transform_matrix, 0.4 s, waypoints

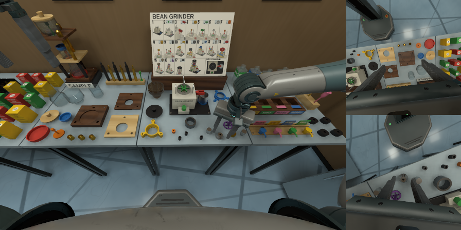R 418 -228 40, 0 0 -100, 50 86 0, 54. L 478 407 352, 0 0 -100, 0 100 0, 128. Base. Camera 130 0 543, 61 -1 -79, -1 -100 0
right matrix: -0.864 0.503 -0.001 0.418 0.503 0.864 0.000 -0.228 0.001 -0.001 -1.000 0.040; gripper: 0.054
left matrix: -1.000 -0.001 -0.001 0.478 -0.001 1.000 -0.001 0.407 0.001 -0.001 -1.000 0.352; gripper: 0.128
base: 0.000 0.000 0.000

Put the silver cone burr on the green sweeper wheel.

right matrix: -0.864 0.503 0.000 0.418 0.503 0.864 -0.004 -0.228 -0.002 -0.004 -1.000 0.013
